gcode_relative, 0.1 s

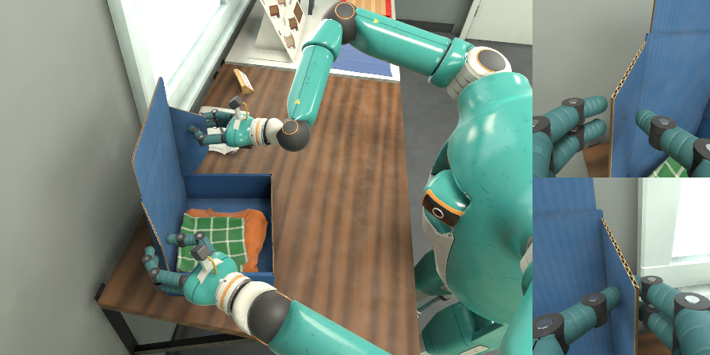R 679 -129 255, 96 -23 -17, -23 -97 1, 0, tips 0 -8 144, 12 6 146, -12 7 146. L 663 202 257, 83 -52 -17, -53 -85 0, 24, tips 0 21 145, 12 -20 146, -12 -21 146. Base. Camera 465 564 825, 5 -69 -72, -100 -8 1

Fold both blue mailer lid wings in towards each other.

T2 G91 G1 X-0.7 Y0.4 Z-0.4 A0.0 B0.0 C-0.4 S13.6
T2 M100 (thumb) 0.0 5.1 3.0
T2 M100 (index) 0.0 -3.0 1.8
T2 M100 (middle) 0.0 -3.2 2.1
